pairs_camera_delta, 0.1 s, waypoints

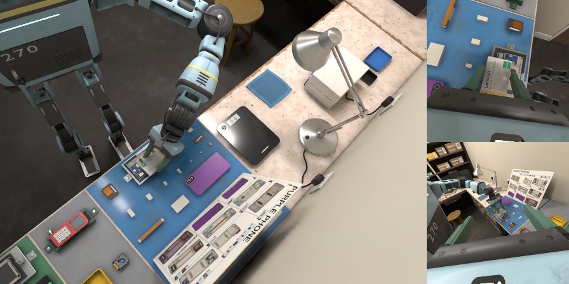R -550 17 611, 90 -5 43, 21 92 -34, 110. L -202 66 1012, -52 69 50, -71 -67 20, 55. Base. Camera 1027, 12 -39 -91

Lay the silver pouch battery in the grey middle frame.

R: position x=+0 y=-1 z=-1 rotation rx=+0.0 ry=-0.1 rz=+0.1 | L: position x=-14 y=-17 z=+10 rotation rx=+0.0 ry=+0.3 rz=+0.8 grip=-3 | base forward=+0 left=+0 turn_left=+0.0
